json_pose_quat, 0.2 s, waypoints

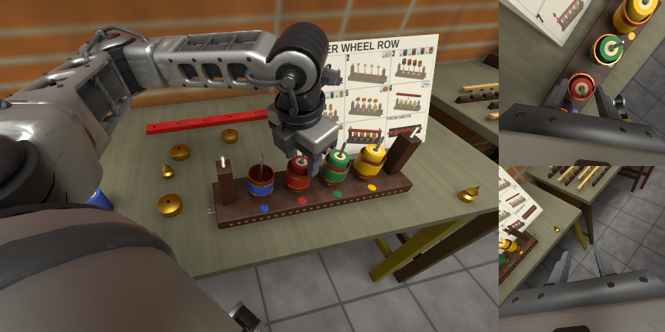R 413 -339 1017, 70 10 -71, 15 -99 0, 43. L 400 154 870, 25 -7 -96, -29 -96 0, 51. Base. Head 38 47. Camera 103 50 1170, 54 43 -73, 62 -78 0
{"right": {"position": [0.413, -0.339, 1.017], "rotation": [0.028, -0.921, -0.068, -0.382], "gripper": 0.043}, "left": {"position": [0.400, 0.154, 0.870], "rotation": [0.018, 0.981, -0.144, 0.131], "gripper": 0.051}, "base": [0.000, 0.000, 0.000], "head": [0.668, 0.812]}

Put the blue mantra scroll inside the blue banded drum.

{"right": {"position": [0.413, -0.338, 1.017]}, "left": {"position": [0.385, 0.156, 0.940], "rotation": [0.020, 0.981, -0.144, 0.132]}}
